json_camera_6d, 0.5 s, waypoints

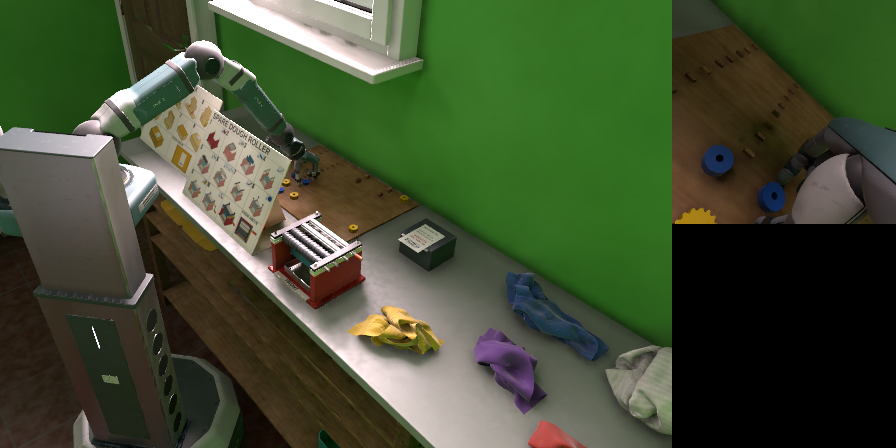R -101 -147 1888, -8 83 56, 79 -29 54, 23, tips 15 21 124, 16 73 126, 6 44 75. Base. Camera 1890, 2 -80 -59
{"arm": {"position": [-0.101, -0.147, 1.888], "rotation": [-0.606, -0.484, 0.632, 0.792, -0.291, 0.537], "gripper": 0.023, "thumb": [0.015, 0.021, 0.124], "index": [0.016, 0.073, 0.126], "middle": [0.006, 0.044, 0.075]}, "base": [0.000, 0.000, 0.000]}

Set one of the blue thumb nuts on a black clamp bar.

{"arm": {"position": [-0.101, -0.147, 1.889], "rotation": [-0.606, -0.484, 0.631, 0.792, -0.291, 0.537], "gripper": 0.013, "thumb": [0.015, 0.027, 0.124], "index": [0.015, 0.066, 0.126], "middle": [0.006, 0.044, 0.075]}, "base": [0.000, 0.000, 0.000]}
